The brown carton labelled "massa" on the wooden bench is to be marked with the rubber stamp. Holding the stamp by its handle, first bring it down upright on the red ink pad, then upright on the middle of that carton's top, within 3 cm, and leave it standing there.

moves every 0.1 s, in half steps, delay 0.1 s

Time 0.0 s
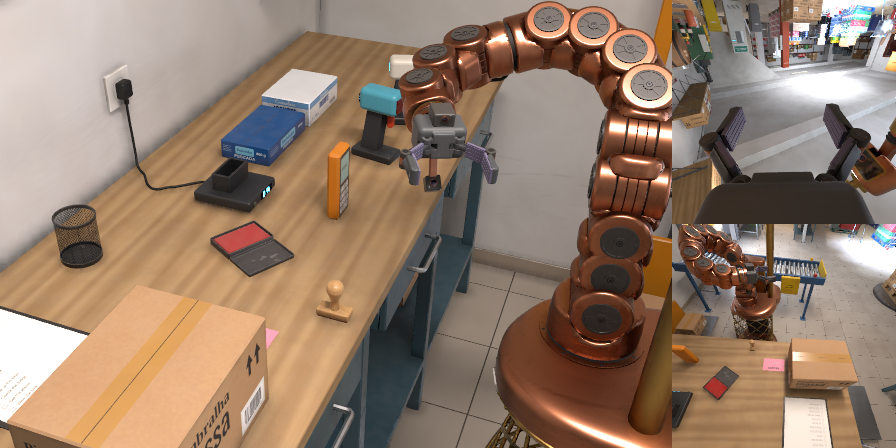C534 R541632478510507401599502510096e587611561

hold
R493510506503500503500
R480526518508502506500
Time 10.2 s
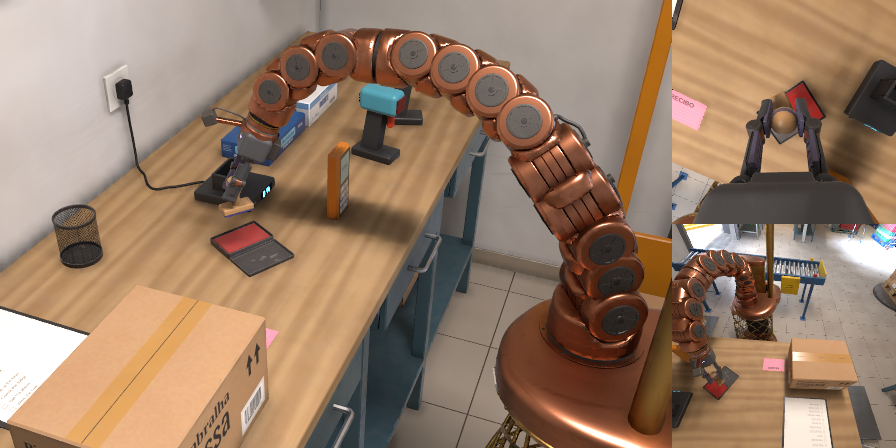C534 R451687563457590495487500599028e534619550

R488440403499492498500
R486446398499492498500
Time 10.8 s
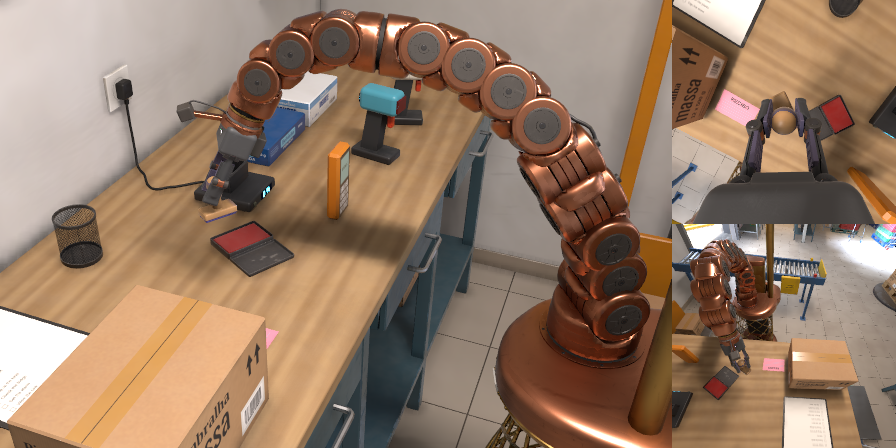C534 R447671531458590491480500598028e533608532

R487472389498492501500
R487476389500492500500
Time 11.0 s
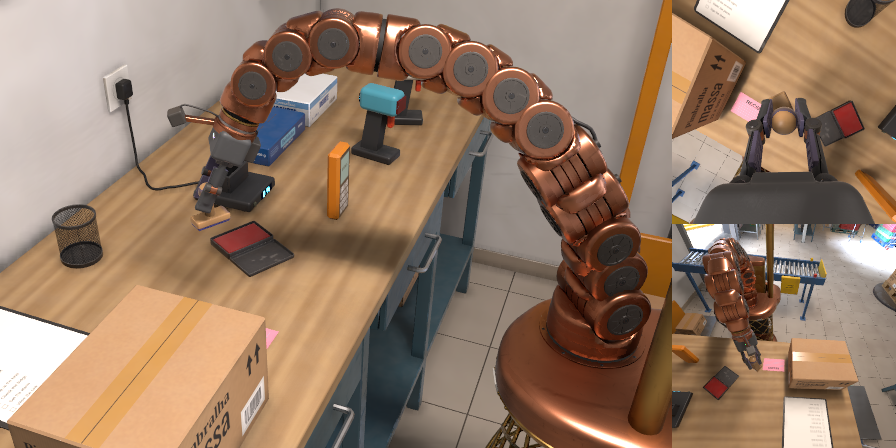C534 R446668519458590490477500597028e532606525

R487480389500494500500
R487484387500494500500
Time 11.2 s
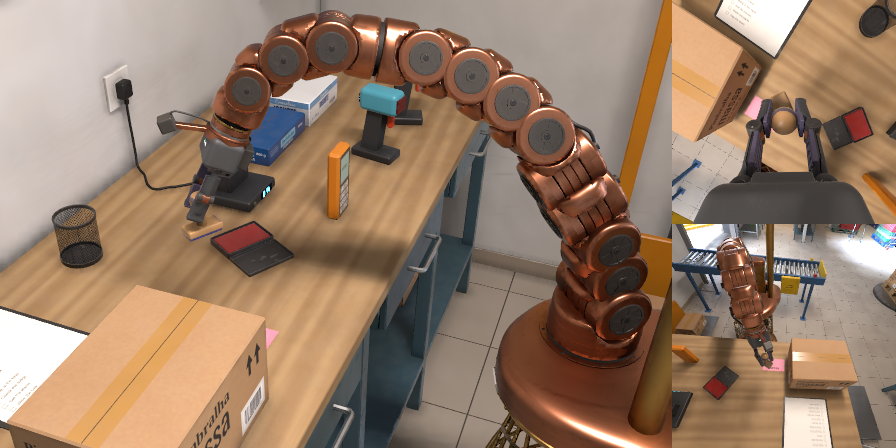C534 R445665507458590489474500597028e531605517

R487488389498492501500
R487490389498492501500
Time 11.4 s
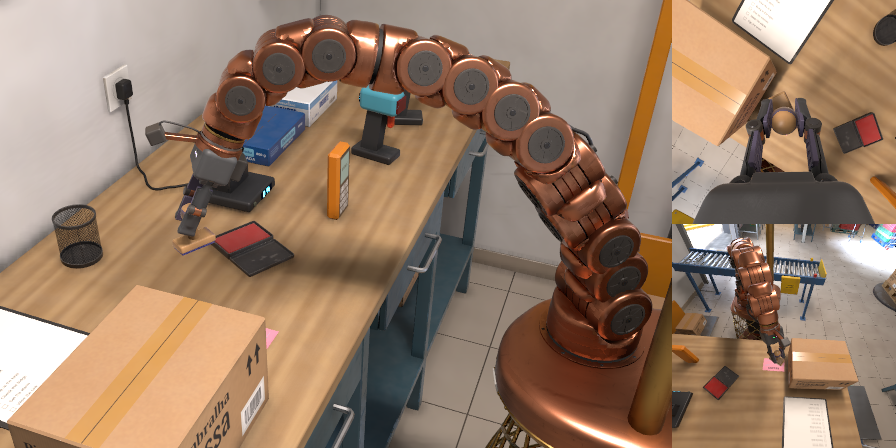C534 R443663495459590488472500596028e529604509

R487492389498494501500
R486498385500494500500
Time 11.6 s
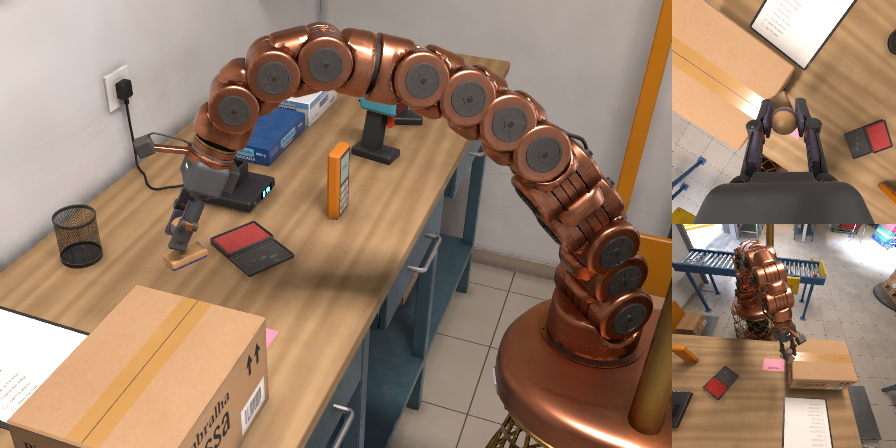C534 R442662483459590487470500595028e527605502

R487502387500492500500
R487508389499492502500
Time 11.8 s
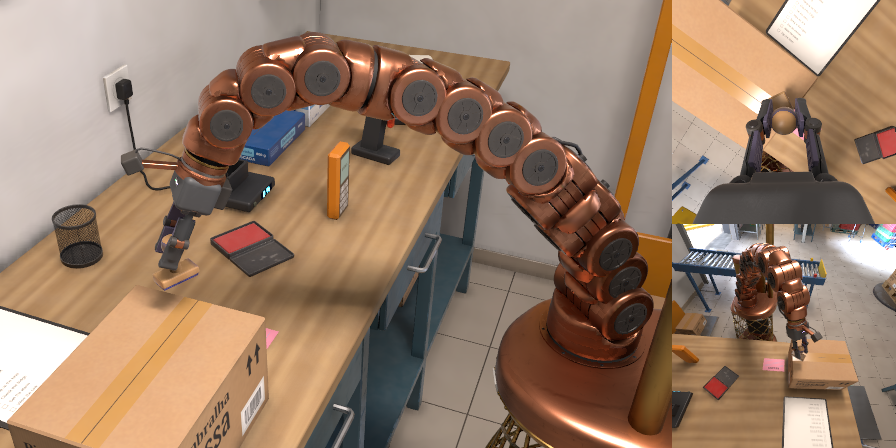C534 R441662471460591486468500595028e525607494

R487510395499494502500
R488518403e481540429
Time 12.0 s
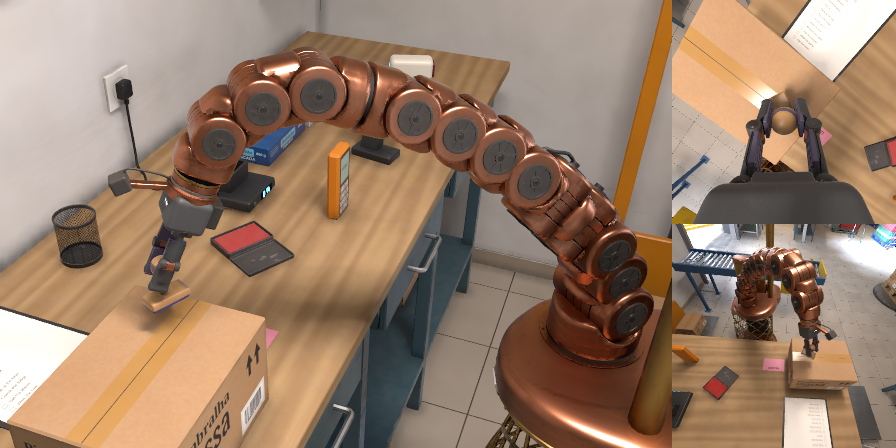C534 R439663459460590485465500594028e522610486

R490526417498498501500e483538438
R493528435
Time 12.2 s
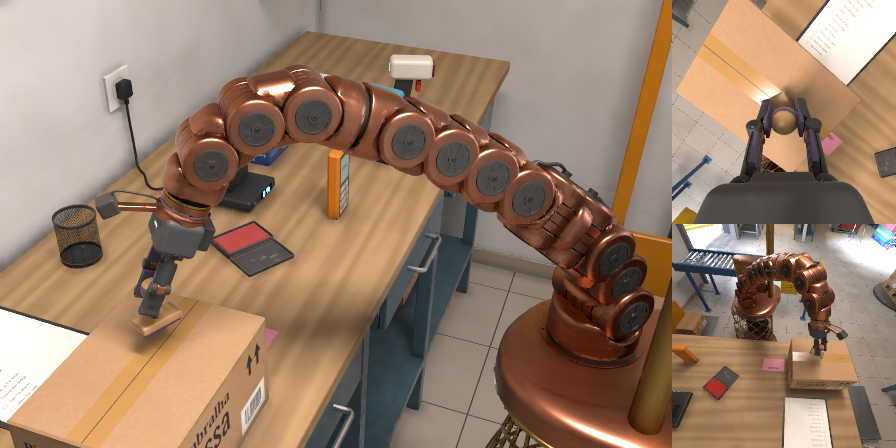C534 R438665449460590484464501593028e520615478

R494532460
R497526476
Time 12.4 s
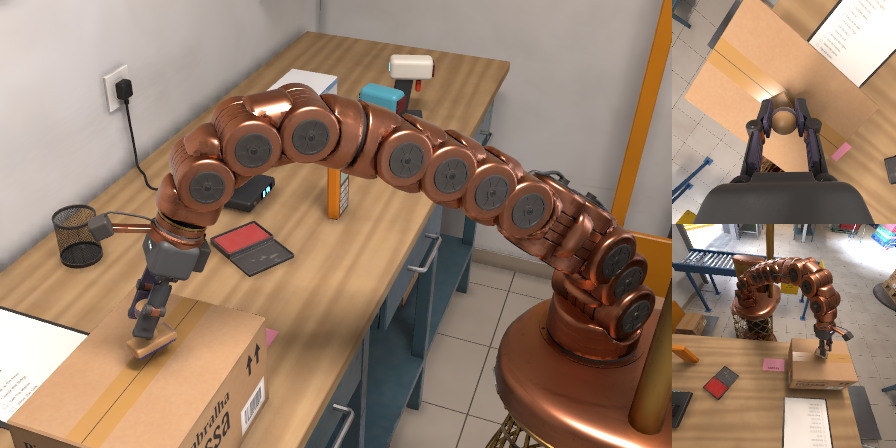C534 R437669443460590484464501593028e518618473

R500516492
hold
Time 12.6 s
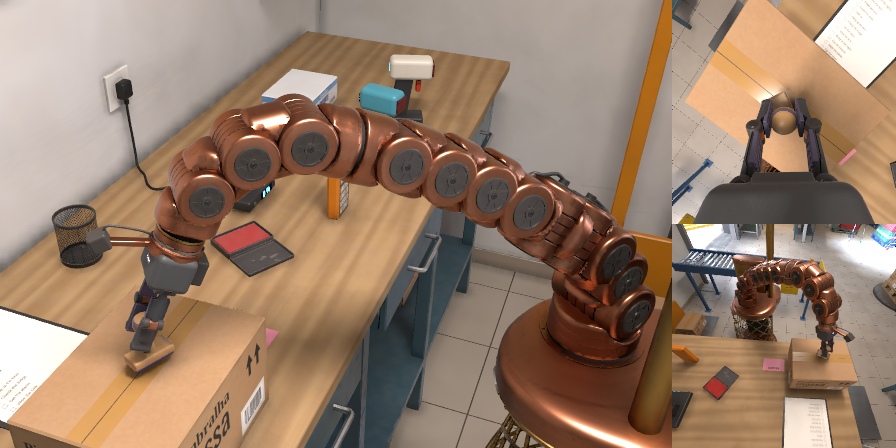C534 R437671441460590484464501593028e518620471

R502500501
hold
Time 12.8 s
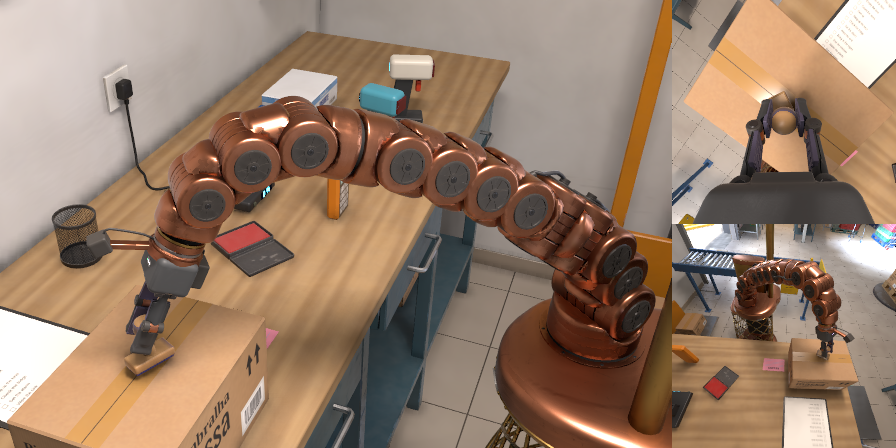C534 R437672441460590483464501593028e518620471

hold
R500500500
R500506500
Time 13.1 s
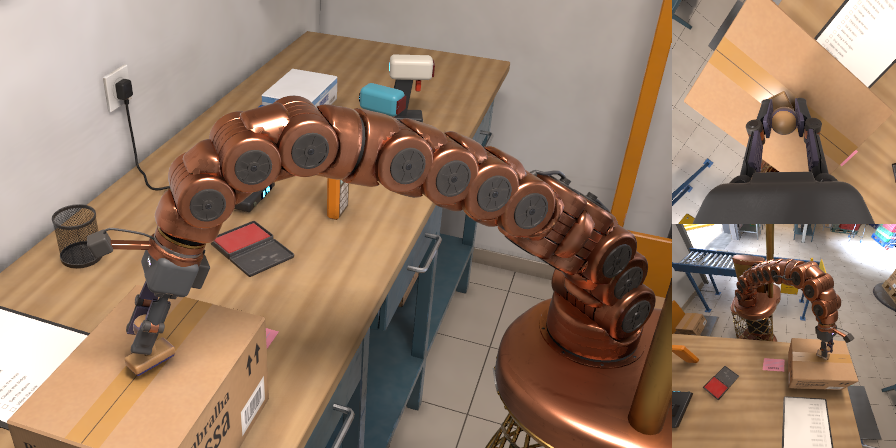C534 R437672441460590483464501593028e518619471

R500510500
R501510502
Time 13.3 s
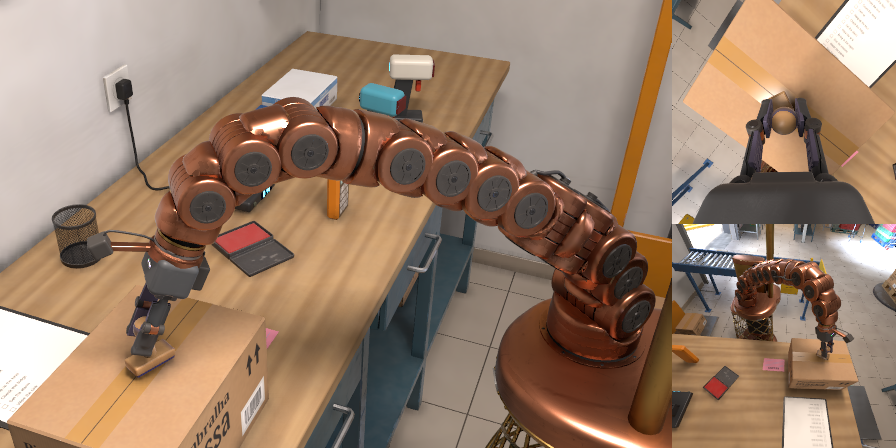C534 R437673441460590484464501593028e518620471

R501508502
R501510502
